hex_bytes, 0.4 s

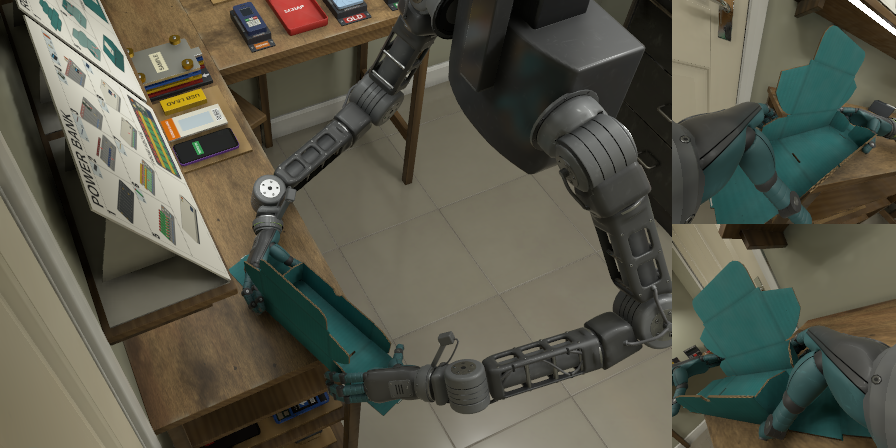R -99 1285 798, 57 44 -70, -71 -18 -69, 96, tips 15 -19 119, 21 112 120, 4 114 121, -13 108 121. L 57 1282 641, -40 61 69, 89 8 45, 96, tips 15 30 112, 21 -123 113, 4 -124 113, -13 -125 110. Base. Camera 2110, 0 80 60, 100 0 0

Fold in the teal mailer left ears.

8008008008008008000008008008008008008008008008008008008008857AD8CC7EB7F48760007FD7E18168008BF8878008C88888008CE889800800800
